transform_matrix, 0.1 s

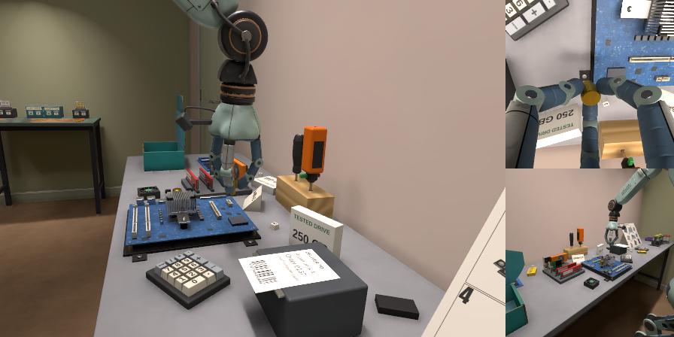R 444 6 134, -1 11 -99, 48 87 9, 17, tips 0 -16 146, 15 8 146, -14 9 146. Base. Camera 293 -525 303, 33 91 -25, 94 -33 4
matrix: -0.877 0.481 -0.010 0.444 0.477 0.872 0.108 0.006 0.061 0.090 -0.994 0.134; gripper: 0.017; thumb: 0.000 -0.016 0.146; index: 0.015 0.008 0.146; middle: -0.014 0.009 0.146
base: 0.000 0.000 0.000

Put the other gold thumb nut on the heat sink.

matrix: -0.968 0.242 -0.060 0.403 0.233 0.964 0.126 0.039 0.089 0.108 -0.990 0.118; gripper: 0.002; thumb: 0.000 -0.009 0.143; index: 0.006 0.002 0.142; middle: -0.005 0.003 0.141
